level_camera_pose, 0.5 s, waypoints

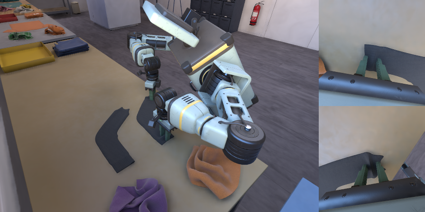R -39 612 877, -1 100 -1, 30 1 96, 26. L 26 611 569, 1 100 0, -61 0 79, 26. Base. Camera 626, 0 61 79, 100 0 0
R490653469499600499530501596026 L507653392501600500439500579026 B500500500

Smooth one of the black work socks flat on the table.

R490654470499600499530501596021 L507653392500600500439500579021
